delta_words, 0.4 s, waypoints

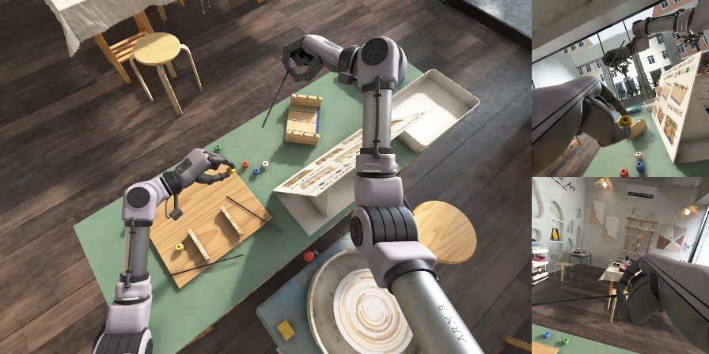R 53 454 503, -66 75 9, -45 -48 76, 0, tips 15 40 108, 21 52 109, 5 44 67, -12 42 59, -27 39 54. L -102 626 322, 72 63 27, -40 71 -58, 8, tips 15 -28 124, 21 -58 125, 5 -45 63, -12 -43 56, -28 -40 51. Base. Head 0 65. Camera 806, 0 90 43, 100 0 0

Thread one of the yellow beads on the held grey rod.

R up 1 near 1 tipaway 0t503502499i500497498m500500500r500500499l500500499 L right 37 up 62 near 3 tipaway 16 tipright 8 close 8t502490498i499509497m500500502r500501501l500500500 B500499500
